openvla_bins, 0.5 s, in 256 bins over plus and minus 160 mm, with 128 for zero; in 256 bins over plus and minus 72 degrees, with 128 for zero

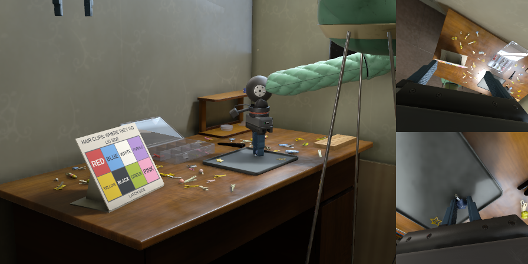R 201 65 1810, 1 98 20, -34 -19 92, 23. L -327 -318 1435, 0 98 20, 46 -18 87, 110. Base. Camera 450, 0 -98 -20

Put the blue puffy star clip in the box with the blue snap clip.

87 91 122 128 122 127 51 128 128 128 128 128 128 255 128 128 128
